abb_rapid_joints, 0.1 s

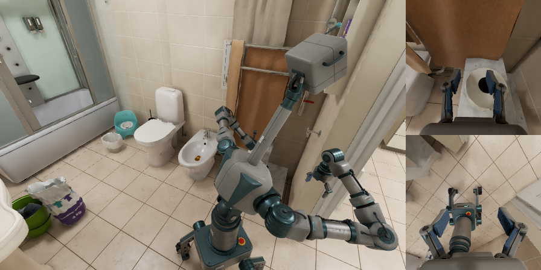R joints 109 34 -60 121 102 -115 89, 437 -117 833, 0 0 -100, 0 -100 0, 96. L joints -34 109 15 120 9 -73 129, 534 544 636, 62 63 -47, 71 -70 0, 54. Torso joints 95. Base. Camera -335 -520 1621, 29 76 -58, 94 -35 1
T_ROB_R: MoveAbsJ [108.5,33.9,-60.0,121.1,102.3,-115.2,89.2], vmax, fine, tool0;
T_ROB_R: g_MoveTo 96.0;
T_ROB_L: MoveAbsJ [-34.3,109.1,15.4,119.6,9.0,-73.3,129.1], vmax, fine, tool0;
T_ROB_L: g_MoveTo 54.0;
Set_torso [95.1];
Set_base [0.0,0.0,0.0];

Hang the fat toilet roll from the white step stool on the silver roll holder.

T_ROB_L: MoveAbsJ [-38.1,110.4,16.6,117.5,8.0,-72.2,131.6], vmax, fine, tool0;
Set_base [0.1,-0.2,0.0];
